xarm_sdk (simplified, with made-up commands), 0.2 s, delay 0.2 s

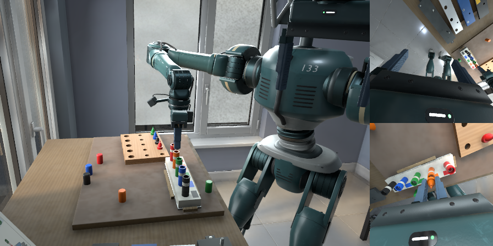R 354 -227 138, 1 0 -100, -66 -75 0, 19. L 508 226 423, 0 0 -100, 0 -100 0, 110. Base. Camera 950 371 509, -68 -65 -34, -70 71 4
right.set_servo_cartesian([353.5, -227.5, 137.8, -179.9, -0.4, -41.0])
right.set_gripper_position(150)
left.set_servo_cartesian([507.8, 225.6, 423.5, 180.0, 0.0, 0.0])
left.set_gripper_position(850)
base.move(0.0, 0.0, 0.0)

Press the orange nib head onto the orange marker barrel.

right.set_servo_cartesian([353.5, -228.3, 113.5, -180.0, -0.4, -41.0])
right.set_gripper_position(96)
left.set_servo_cartesian([507.9, 225.5, 423.4, 180.0, 0.0, 0.0])
